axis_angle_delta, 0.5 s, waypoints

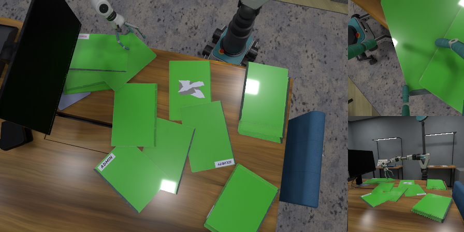R 504 -507 32, -13 45 -88, 35 -81 -47, 125, tips 0 -69 199, 60 34 200, -60 34 200. Base. Camera 1105 110 1418, -22 -12 -97, -51 86 1

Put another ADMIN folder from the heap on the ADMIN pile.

position: 0.0 -0.5 0.1; rotation: -0.87 -0.40 0.29 0.1; gripper: 12.8; thumb: 0.0 0.0 0.0; index: 0.0 0.3 -0.1; middle: 0.0 0.3 -0.1
base: 0.0 0.1 0.0
